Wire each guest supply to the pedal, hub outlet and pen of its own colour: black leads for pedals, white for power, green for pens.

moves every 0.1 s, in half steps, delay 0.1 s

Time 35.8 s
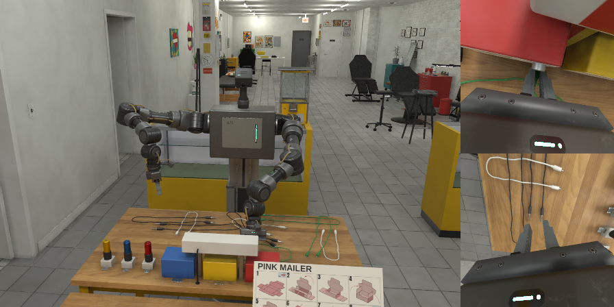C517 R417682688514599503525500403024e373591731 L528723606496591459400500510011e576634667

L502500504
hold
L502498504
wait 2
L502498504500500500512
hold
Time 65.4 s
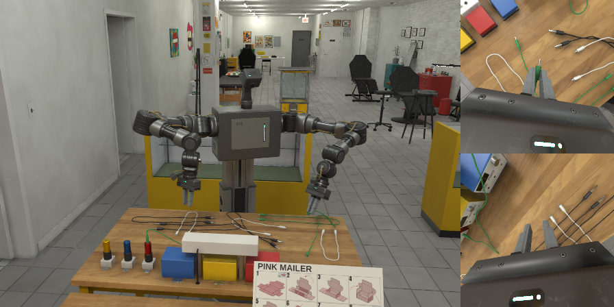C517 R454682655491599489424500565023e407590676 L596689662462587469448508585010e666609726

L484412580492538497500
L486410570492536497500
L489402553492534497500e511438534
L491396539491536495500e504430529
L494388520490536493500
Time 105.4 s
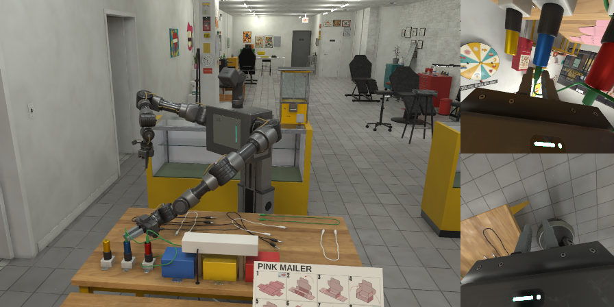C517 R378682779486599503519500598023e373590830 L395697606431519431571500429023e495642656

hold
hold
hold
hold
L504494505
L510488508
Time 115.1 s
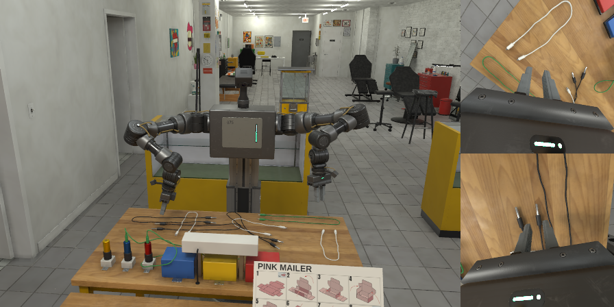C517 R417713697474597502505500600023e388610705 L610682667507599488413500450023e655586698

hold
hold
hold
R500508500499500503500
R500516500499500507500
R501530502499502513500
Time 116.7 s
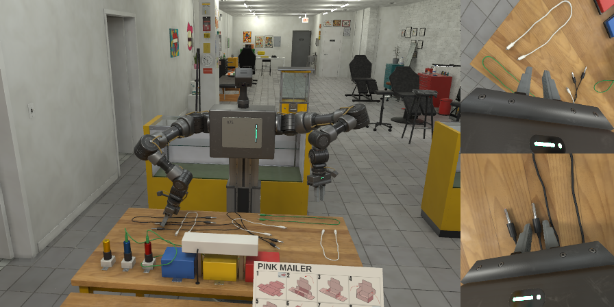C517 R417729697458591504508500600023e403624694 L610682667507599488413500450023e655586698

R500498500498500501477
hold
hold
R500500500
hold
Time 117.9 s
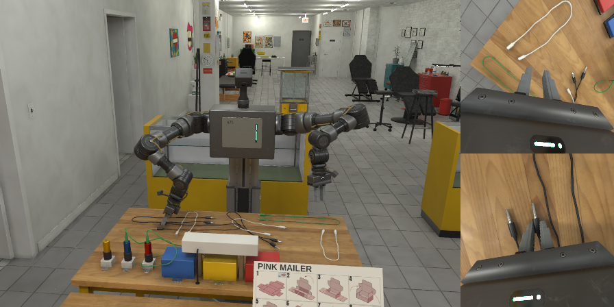C517 R417727697458591503508501600013e403622693 L610682667507599488413500450023e655587698

R527444497495514485500e473448512
R538436496495518478500e468444521
R544430495495522474500e462438528
R550426495493524470500
R552426494494526468500
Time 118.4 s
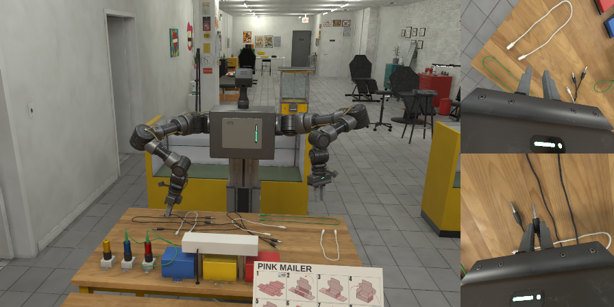C517 R425714696472596504520502598013e397611697 L610682668507599488413500450023e655587698

R553426496496526467500
R546418495498526470500
R535412495501526473500
R523404496504528474500
R514396498504530476500e462440566
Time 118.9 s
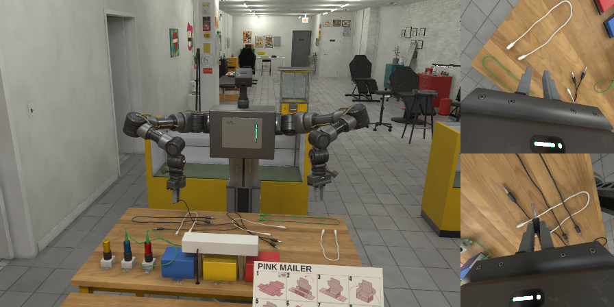C517 R437691694501600504544497590013e384595712 L610682667507599488413500450023e655587698

R506388499506530480500e468442565
R502384499510528482500e471450562
R499384498511528482500e472456563
R499384498511530482500
R499384498511530482500e484456558
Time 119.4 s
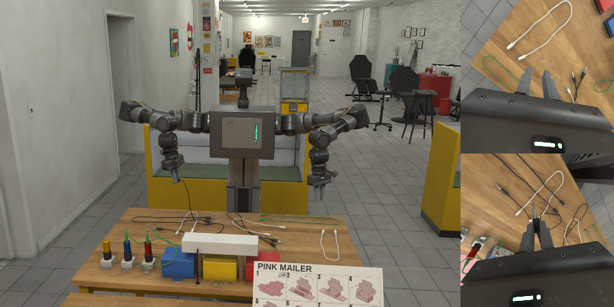C517 R438663694520598507564482575013e377583728 L610682668507599488413500450023e655587698

R499384498511528482500e491454552
R499382498511528480500e494456551
R502382499511528482500e498454549
R502384499511528482500e502460543
R502386499510528482500e502466539
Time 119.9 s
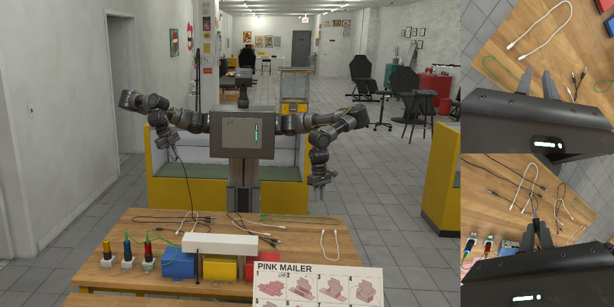C517 R438633694538592509576464555013e375572741 L610682668507599488413500450023e655587698

R504388500503530483500e501468546
R506388499497530484500e499470551
R507390501491532484500e494482551
R510392502487532486500e492492545
R512392503484534485500e490502540
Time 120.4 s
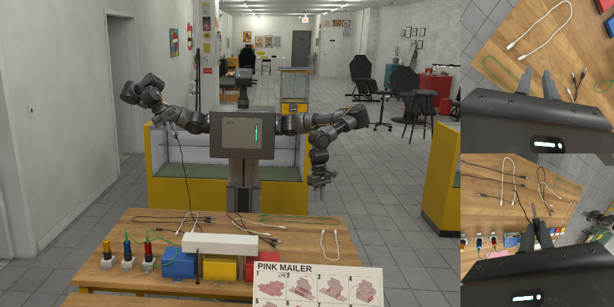C517 R439605694551586495581453534013e375566753 L610682667507599488413500450023e655587698

R512394501484532483500
R512392501483532481500
R512392501482530480500
R512390503481530478500
R512392501481530478500
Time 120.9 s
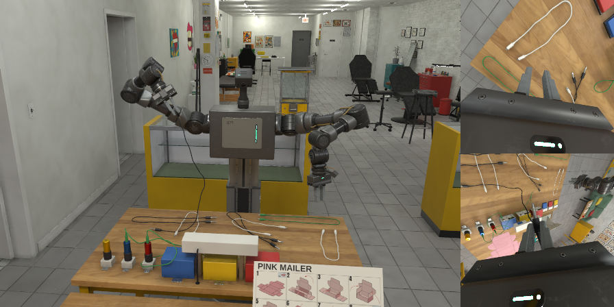C517 R442580694558576471582446520013e374566759 L610682667507599488413500450023e655587698

R512392501482528475500
R512392501481526473500
R512392501480524472500e502496504
R512392501480524472500e505494496
R512396501480522472500e506490499
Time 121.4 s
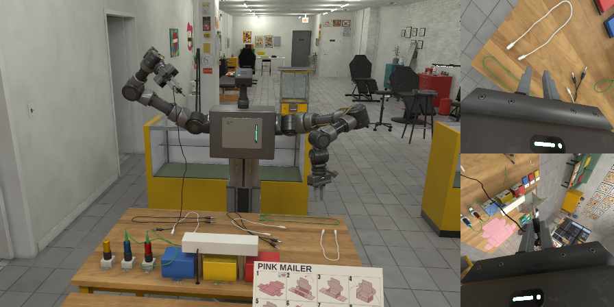C517 R445553695562556446572431511013e374564763 L610682668507599488413500450023e655587698

R512396501480520472500e507488501
R512402503480516472500
R512408503481514473500e507490492
R510416502482512475500e509488487
R506422499485510476500
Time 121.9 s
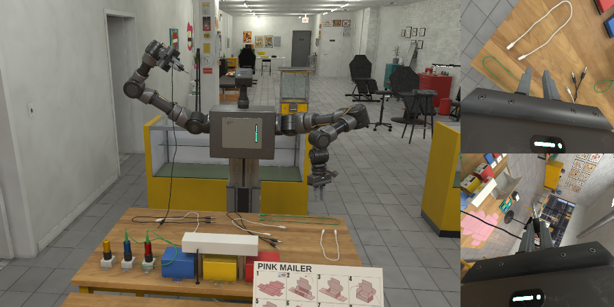C517 R448526695562529427554417514013e377560761 L610682668507599488413500450023e655587698

R506426499485510476500
R509426500485508476500
R510426502483508477500e510488482
R508426503485506476500
R507428501486506478500
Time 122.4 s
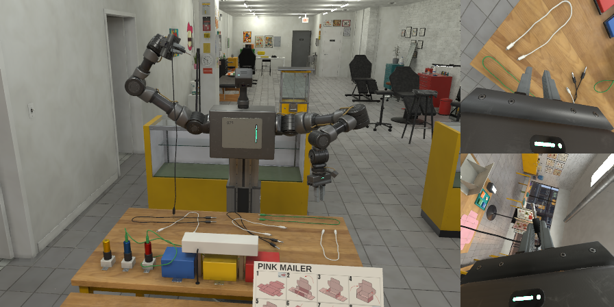C517 R450509695560508421539410521013e379557759 L610682668507599488413500450023e655587698

R507428501486506478500
R507434501484504479500e512490479
R508444503487502482500e512494477
R504460500492502486500
R502472499493502490500
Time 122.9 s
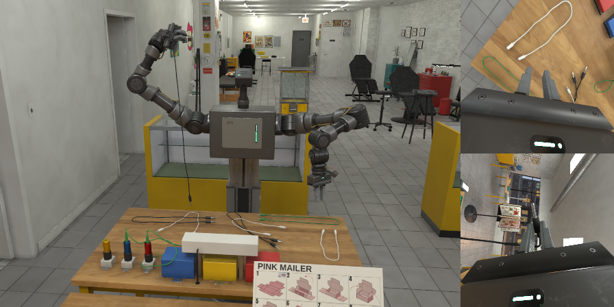C517 R451492696557488419524408530013e382554755 L610682668507599488413500450023e655587698

R501486502
hold
hold
R500500500
hold
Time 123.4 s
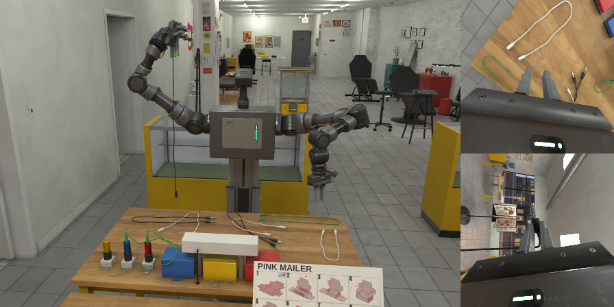C517 R452488696556483419520408533013e383553754 L610682668507599488413500450023e655587698

hold
hold
hold
hold
hold
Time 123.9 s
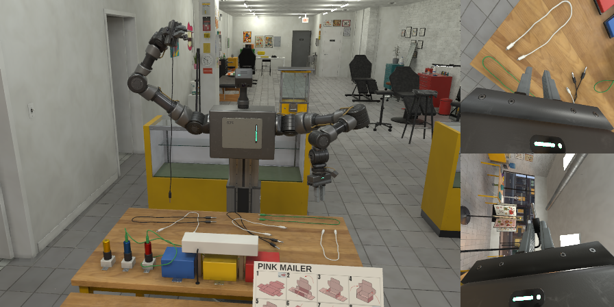C517 R452488696556483419520408533013e383553754 L610682668507599488413500450023e655587698

hold
hold
hold
hold
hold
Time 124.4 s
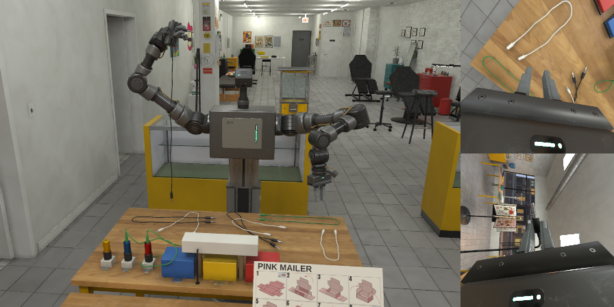C517 R452488696556483419520408533013e383553754 L610682667507599488413500450023e655587698

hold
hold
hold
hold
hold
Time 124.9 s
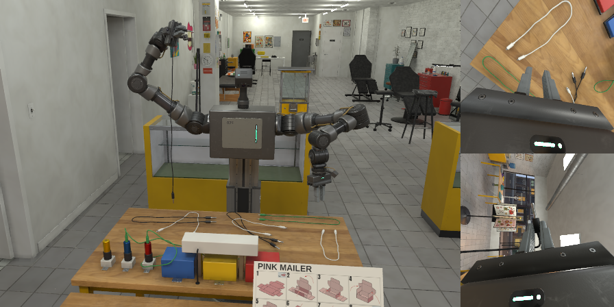C517 R452488696556483419520408533013e383553754 L610682667507599488413500450023e655587698

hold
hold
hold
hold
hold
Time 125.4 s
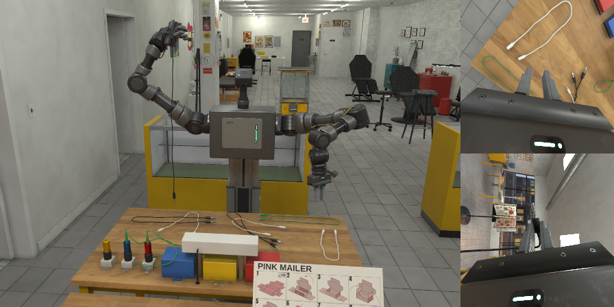C517 R452488696556483419520408533013e383553754 L610682668507599488413500450023e655587698

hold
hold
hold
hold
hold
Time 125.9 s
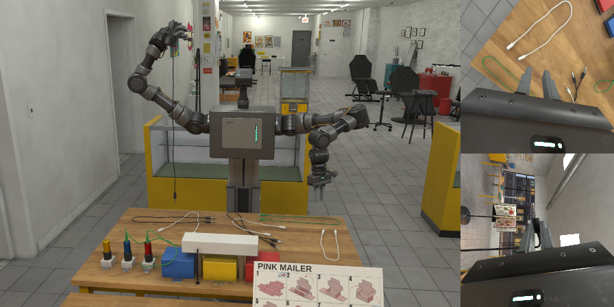C517 R452488696556483419520408533013e383553754 L610682668507599488413500450023e655587698

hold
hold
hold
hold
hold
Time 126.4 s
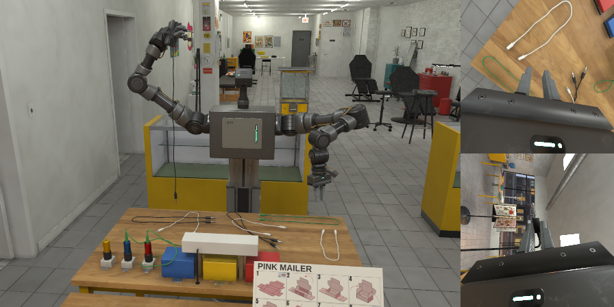C517 R452488696556483419520408533013e383553754 L610682668507599488413500450023e655587698

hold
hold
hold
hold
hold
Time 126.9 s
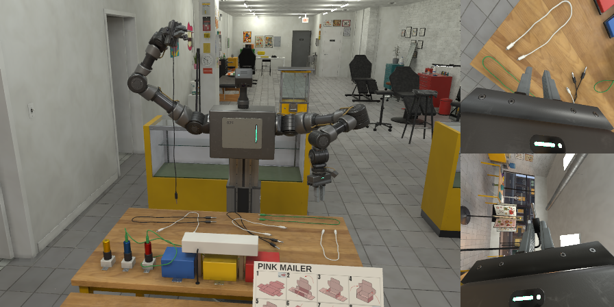C517 R452488696556483419520408533013e383553754 L610682668507599488413500450023e655587698

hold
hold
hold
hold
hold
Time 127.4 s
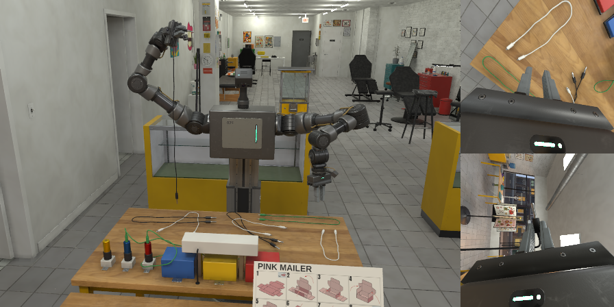C517 R452488696556483419520408533013e383553754 L610682668507599488413500450023e655587698

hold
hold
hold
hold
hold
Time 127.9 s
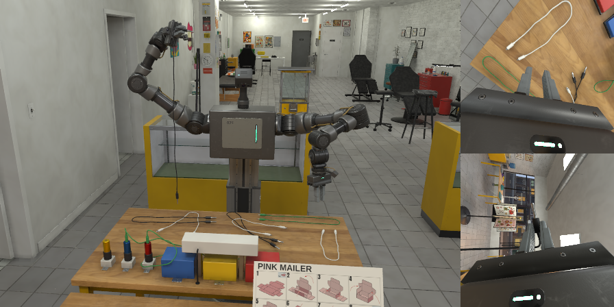C517 R452488696556483419520408533013e383553754 L610682668507599488413500450023e655587698

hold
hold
R507504497502498499500
R515510493505496498500
R528514489511494495500
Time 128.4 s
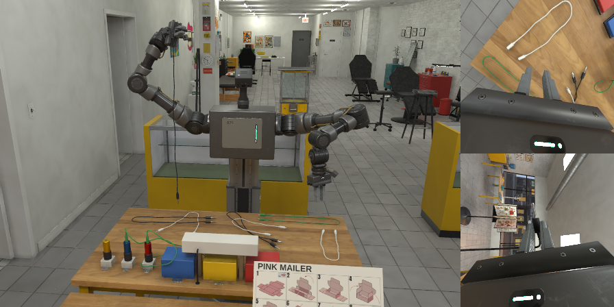C517 R453489695557484419519407532013e383553754 L610682668507599488413500450023e655587698

R539516484515494493500
R552518479518494492500
R562520476521494488500
R564522476521492488500
R564522476521492488500
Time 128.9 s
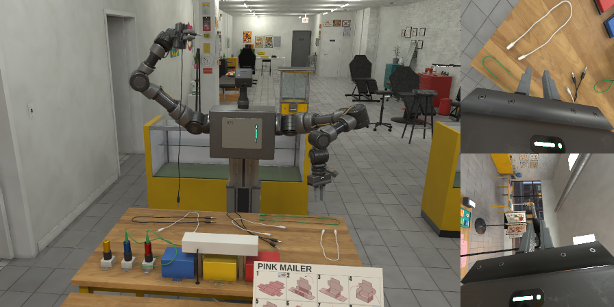C517 R466494690560492420509402517013e388549748 L610682668507599488413500450023e655587698

R561524475523494487500
R561524475523494487500
R561524475524494489500
R562522476524494489500e532480474
R564522476523496487500e533480476
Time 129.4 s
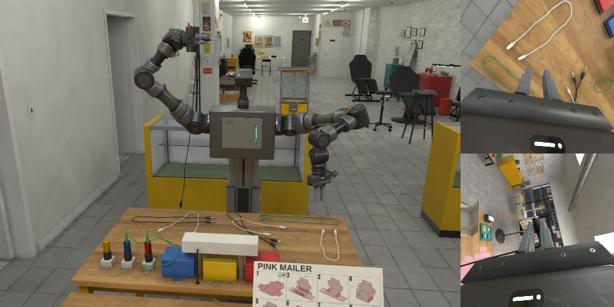C517 R481500683564501423499400498013e396545740 L610682667507599488413500450023e655587698

R564522476523496487500
R562522476523496487500
R561522475523496487500
R561524475523496487500
R561524475524496489500
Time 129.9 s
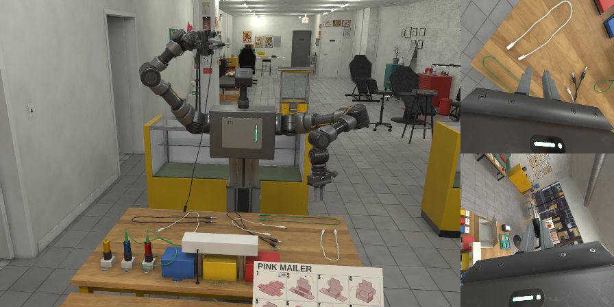C517 R497506677567509426488403477013e406541732 L610682667507599488413500450023e655587698

R556526473524498489500
R548530470525498487500
R528542461526498486500
R509554452530498484500
R486568440534498482500
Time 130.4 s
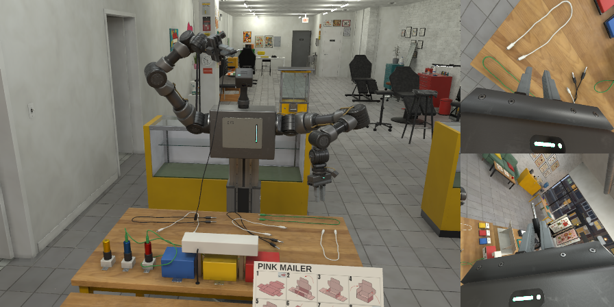C517 R507515668570518431478413456013e412543722 L610682668506599488413500450023e655587698

R472576434534500482500
R464582431536500482500e467558462
R462584431536502482500
R462582431536502483500
R464582431536504483500
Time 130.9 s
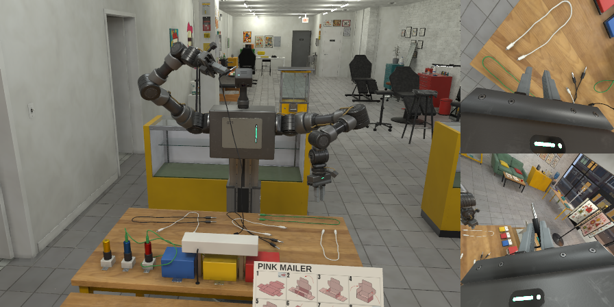C517 R499533652573525436466432435013e406554714 L610682667507599488413500450023e655587698

R463584429536504483500
R463584429536506483500
R462584430536506483500
R463584433537506485500
R466588445537508490500
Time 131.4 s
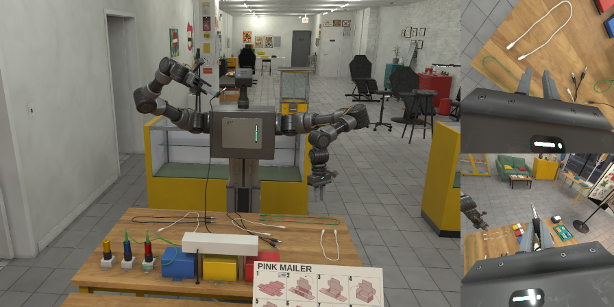C517 R489556633575535444455465418013e402571704 L610682667507599488413500450023e655587698

R469594457537512494500
R476600476533516500500e489530494
R479606492533518505500
R481614506531520510500
R481618515533522514500
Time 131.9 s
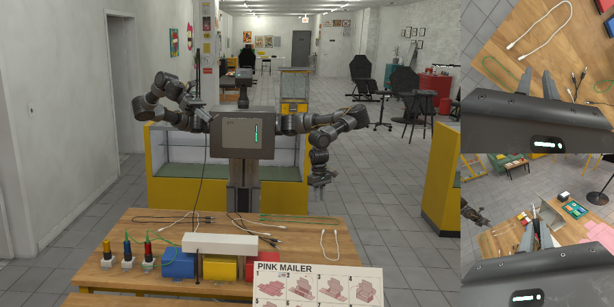C517 R483582628567551447443490418013e400579702 L610682667507599488413500450023e655587698

R484618518529524515500
R484618518530524517500
R484618518528524518500e503504497
R484618518525526517500e505496498
R485618520523526516500e505494498
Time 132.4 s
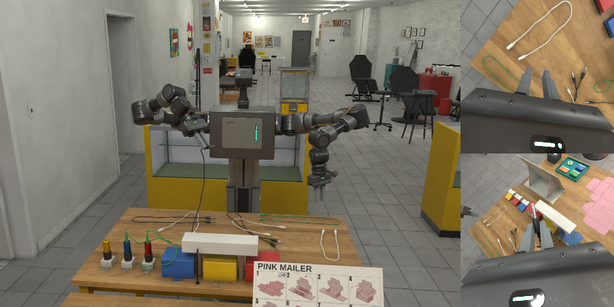C517 R479612632548572449427500431013e400583700 L610683667507599488413500450023e655587698

R485616520522526514500e509502491
R482616519520526511500e509516487
R483618516517526508500
R483616516513526505500
R484616518512526503500
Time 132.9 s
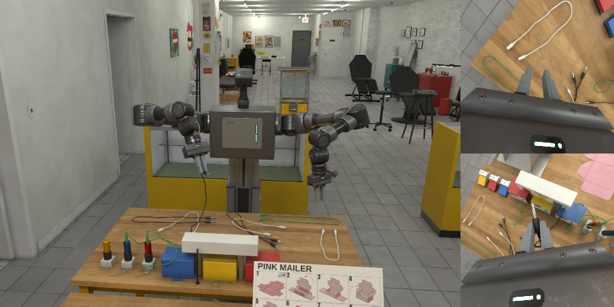C517 R475641636530583453414503450013e401589697 L610682667507599488413500450023e655587698

R482614519513526501500
R484612518511526500500e500552489
R484614518511526500500
R486614517510526502500
R485614516510526502500
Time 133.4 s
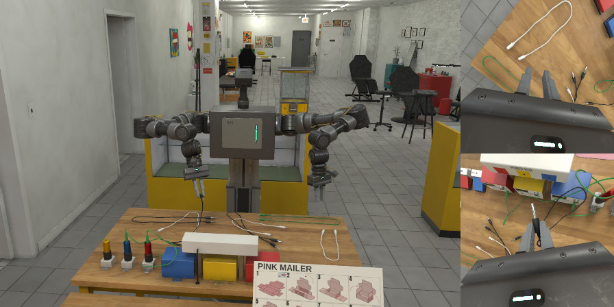C517 R471670641519588456404506471013e402603694 L610682668507599488413500450023e655587698

R486614513508526503500
R487612506505526502500
R488612497503526503500
R492610482501526502500
R493606470500526500500
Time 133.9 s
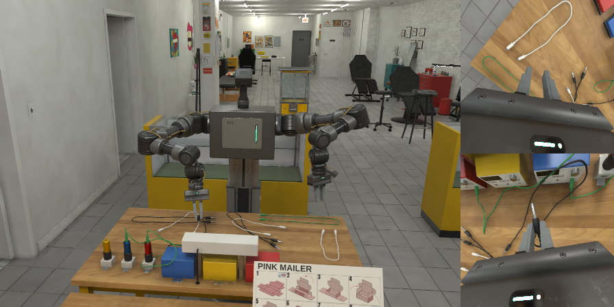C517 R468696641508590458401505491013e406617691 L610682668507599488413500450023e655587698

R495596460497524499500
R495586456496520500500
R495570450496514500500
R496554447497508499500
R496536447e527516492
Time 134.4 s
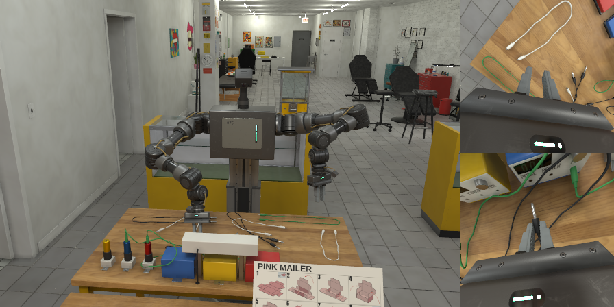C517 R466719629501590455401505509013e415635689 L610682667507599488413500450023e655587698

R496524453e526506490
R497512464498500501500
R499510478
R500504489
hold
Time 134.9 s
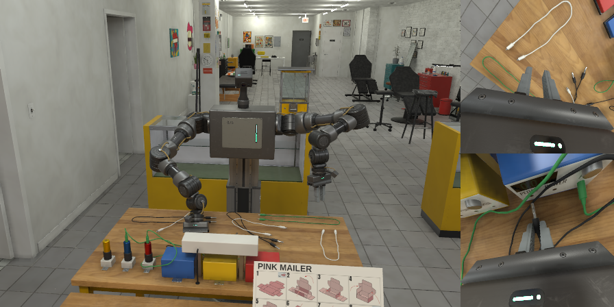C517 R466724622500589455401505510013e419637688 L610682667507599488413500450023e655587698

hold
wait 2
R500500496
R499500492
R500498489
R498498490
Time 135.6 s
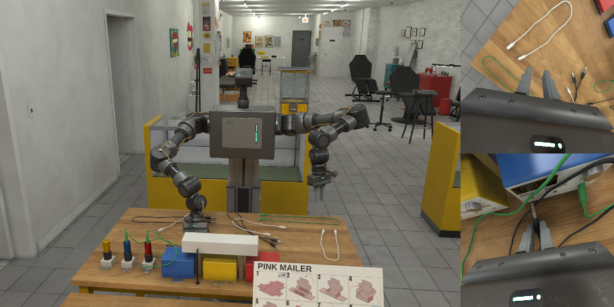C517 R465724621500589455401505510013e420637687 L610682667507599488413500450023e655587698

R493504494
R486508498
R483512501
R483512501
R482512504
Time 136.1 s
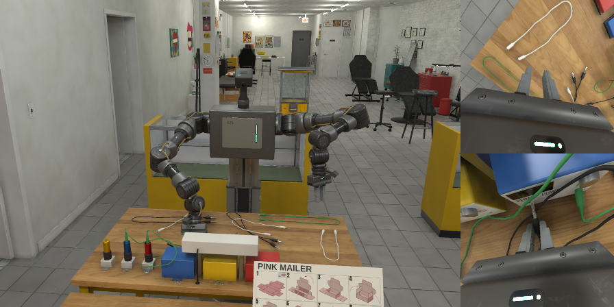C517 R463725620500589455401505509013e419638688 L610682667507599488413500450023e655587698

R486510502
R500500500
R514488498
R523482498
R523482498
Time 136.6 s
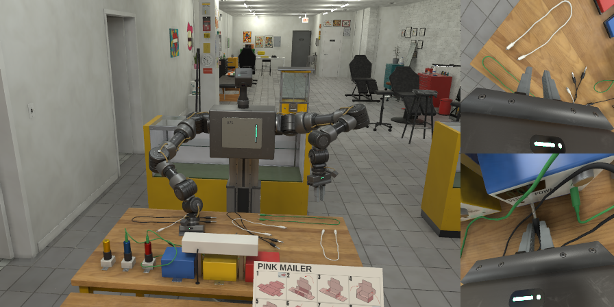C517 R462726620501589455401505509013e419638688 L610682667507599488413500450023e655587698

R515490500
hold
hold
R500500500
hold
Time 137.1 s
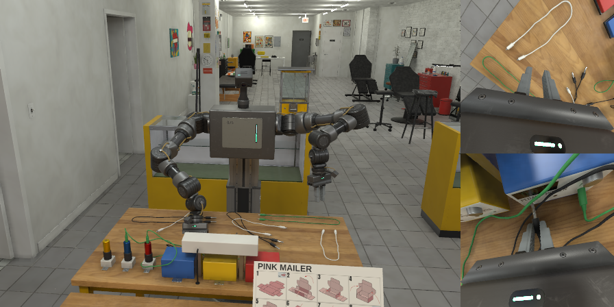C517 R465724619500589455401505509013e421637687 L610682667507599488413500450023e655587698

hold
R501500502
hold
R499500498
R499500492
R500498489
R500498489
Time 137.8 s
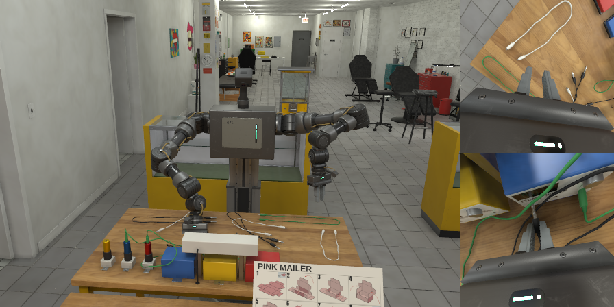C517 R465724619500589455401505509013e421637687 L610682668507599488413500450023e655587698

R498500490
R500500491
hold
hold
hold
R499498494
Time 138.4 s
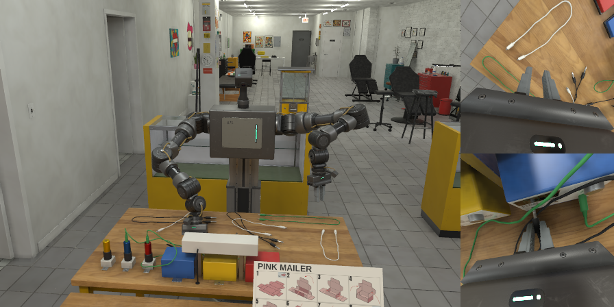C517 R465724617500589455401505510013e422637687 L610682667507599488413500450023e655587698

R500498485
R499500478
R498500477e517492490
R500500476e513492494
R499500474
